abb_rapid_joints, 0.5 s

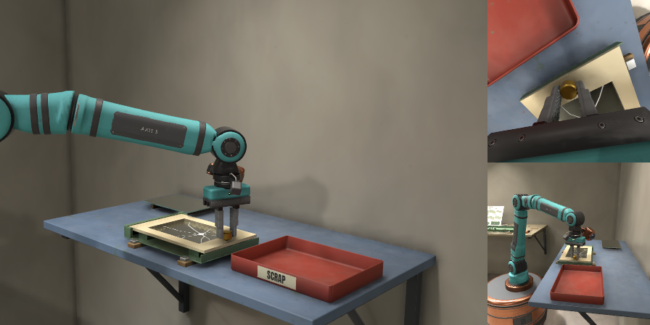R joints 26 10 92 0 77 -107, 691 -307 66, 0 0 -100, -99 16 0, 27. Base. Camera -182 -1445 492, 62 76 -17, 78 -63 1
MoveAbsJ [26.0,10.4,92.0,0.1,77.2,-107.0], vmax, fine, tool0;
g_MoveTo 26.6;
Set_base [0.0,0.0,0.0];

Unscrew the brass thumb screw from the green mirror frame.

MoveAbsJ [26.1,10.4,92.1,0.3,77.3,-167.7], vmax, fine, tool0;
g_MoveTo 0.0;
Set_base [0.1,0.1,0.0];
